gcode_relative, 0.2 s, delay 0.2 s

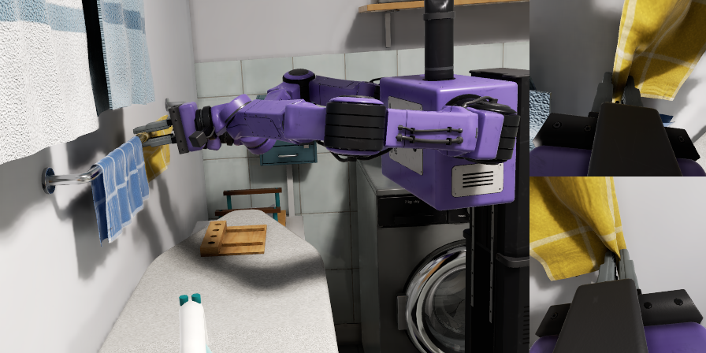R 632 -221 411, 96 -21 19, -19 4 98, 9. L 694 -8 417, 97 -21 -14, -14 3 -99, 18. Base. Camera 619 1264 612, -13 -96 -23, -99 15 -7

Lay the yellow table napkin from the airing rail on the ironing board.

T1 G91 G1 X0.0 Y0.0 Z0.0 A0.0 B0.0 C0.0 S7.4
T2 G91 G1 X-2.1 Y-0.1 Z0.3 A0.0 B0.0 C0.0 S13.3
